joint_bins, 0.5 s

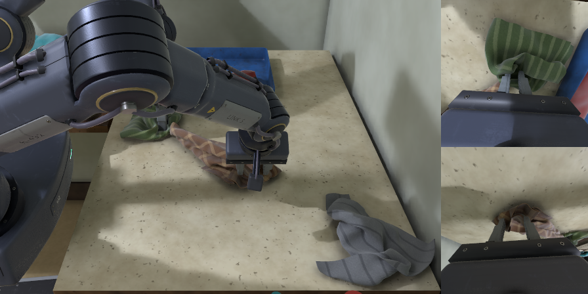R joints 6 58 22 85 -19 36 -63, 545 -11 39, 6 47 -88, -99 12 0, 40. L joints 4 35 2 124 -49 29 36, 366 210 19, 0 0 -100, 12 99 0, 16. Torso joints 489. Base. Camera 398 -712 611, 9 80 -59, 99 -11 0

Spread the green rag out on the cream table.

119 117 122 126 130 142 142 93 128 128 128 128 128 128 128 38 128 128 128 128
